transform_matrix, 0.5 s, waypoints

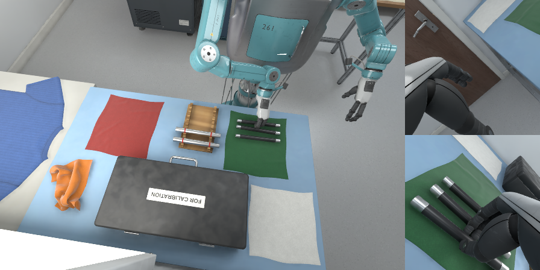R 372 5 871, 0 0 -100, 100 -2 0, 10, tips 16 35 123, 21 60 125, 4 61 124. L 310 349 980, -2 0 -100, -100 0 2, 96, tips 15 12 123, 21 -106 124, 4 -106 125. Base. Camera 905 -213 1683, -46 -3 -89, -14 99 3
right matrix: 0.019 1.000 0.004 0.372 1.000 -0.019 -0.001 0.005 0.000 0.004 -1.000 0.871; gripper: 0.010; thumb: 0.016 0.035 0.123; index: 0.021 0.060 0.125; middle: 0.004 0.061 0.124
left matrix: 0.000 -1.000 -0.017 0.310 -1.000 0.000 -0.002 0.349 0.002 0.017 -1.000 0.980; gripper: 0.096; thumb: 0.015 0.012 0.123; index: 0.021 -0.106 0.124; middle: 0.004 -0.106 0.125
base: 0.000 0.000 0.000

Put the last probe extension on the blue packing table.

right matrix: 0.018 1.000 0.001 0.371 1.000 -0.018 -0.002 0.005 -0.002 0.001 -1.000 0.869; gripper: 0.014; thumb: 0.015 0.033 0.123; index: 0.021 0.063 0.125; middle: 0.005 0.063 0.125
left matrix: 0.000 -1.000 -0.017 0.310 -1.000 0.000 -0.002 0.350 0.002 0.017 -1.000 0.980
